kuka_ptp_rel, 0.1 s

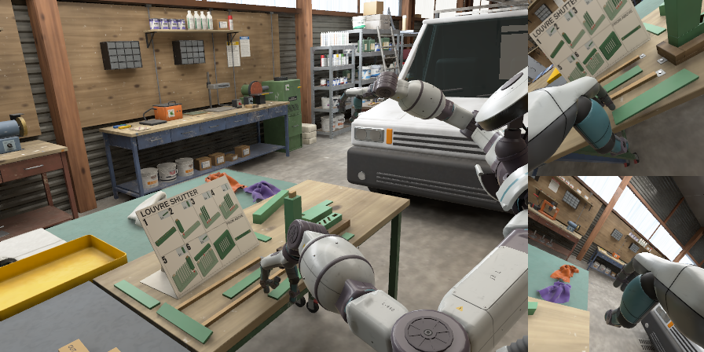R joints 146 87 -88 110 -135 78 -126, 686 -658 426, 39 -30 -87, 70 -52 49, 57, tips 22 19 153, 29 96 155, 6 97 155. L joints 95 58 -70 114 54 -65 42, 739 216 24, -1 0 -100, -96 27 0, 48, tips 22 -11 153, 21 -105 155, 9 -54 93. Torso joints 396. Base. Camera 385 1165 708, 36 -89 -30, -93 -36 -6

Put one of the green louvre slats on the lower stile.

R: PTP_REL {A1 -0.01, A2 0.05, A3 0.02, A4 0.09, A5 -0.01, A6 0.02, A7 0.03}
R: GRIP(57.0)
L: PTP_REL {A1 0.46, A2 -0.44, A3 0.22, A4 -0.31, A5 0.37, A6 -0.53, A7 -0.16}
L: GRIP(48.5)
